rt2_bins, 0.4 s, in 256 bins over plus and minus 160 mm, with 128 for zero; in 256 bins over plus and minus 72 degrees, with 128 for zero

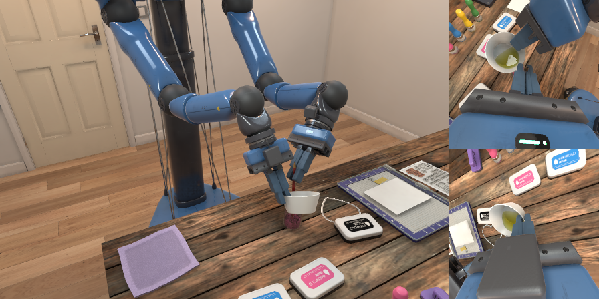R 776 -33 129, 54 11 -83, -11 -97 -20, 5. L 732 30 138, 31 -67 -68, -94 -34 -10, 6. Camera 1212 -363 558, -80 35 -49, 42 91 -4

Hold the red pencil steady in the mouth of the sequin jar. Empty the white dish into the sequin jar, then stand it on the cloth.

0 127 129 128 127 126 128 254 128 128 128 128 128 128 255
